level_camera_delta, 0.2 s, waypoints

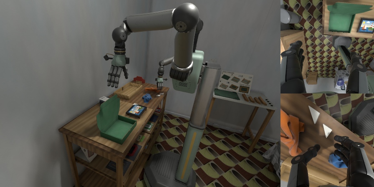R 272 674 1608, -1 100 5, 24 5 -97, 38, tips 0 -29 145, 23 27 147, 0 27 147, -23 27 147. L -98 275 739, 0 100 0, 40 0 91, 126, tips 0 76 145, 23 -74 147, 0 -74 147, -23 -74 147. Base. Camera 798, 3 43 90, 100 -6 0

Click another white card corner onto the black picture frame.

R505531508500509501501t500500500i500500500m500500501r500499500 L499500500500500500500 B500500500
